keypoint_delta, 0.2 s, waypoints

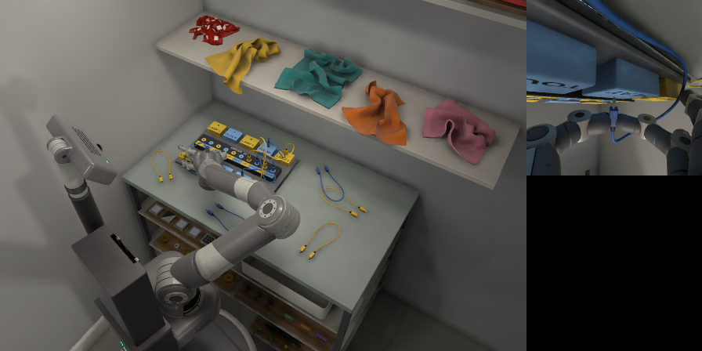R -225 1315 1308, -17 47 87, -99 -4 -17, 5, tips 0 -16 156, 30 96 176, 0 12 159, -30 99 175. Base. Camera 1381, 0 74 67, 100 0 0

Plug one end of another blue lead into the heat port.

R500500500496501500505501501t500512494i500499500m500480488r500500500 B500500500
